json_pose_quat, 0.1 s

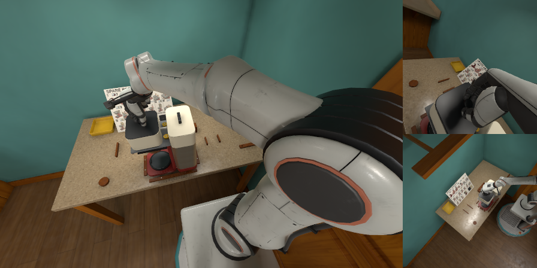R 518 283 375, 1 2 -100, 87 50 2, 19, tips 22 44 176, 34 83 178, 9 85 178, -14 61 80, -31 59 72. Base. Camera 14 138 827, 62 -15 -77, -24 -97 0
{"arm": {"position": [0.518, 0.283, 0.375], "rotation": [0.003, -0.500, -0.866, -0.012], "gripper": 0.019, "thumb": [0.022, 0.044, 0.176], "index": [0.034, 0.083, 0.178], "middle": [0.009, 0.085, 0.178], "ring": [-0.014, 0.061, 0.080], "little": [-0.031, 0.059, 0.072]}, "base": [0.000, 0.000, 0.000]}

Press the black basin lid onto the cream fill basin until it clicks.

{"arm": {"position": [0.517, 0.282, 0.363], "rotation": [0.002, -0.499, -0.866, -0.011], "gripper": 0.004, "thumb": [0.025, 0.083, 0.162], "index": [0.030, 0.064, 0.170], "middle": [0.008, 0.067, 0.169], "ring": [-0.014, 0.061, 0.079]}}
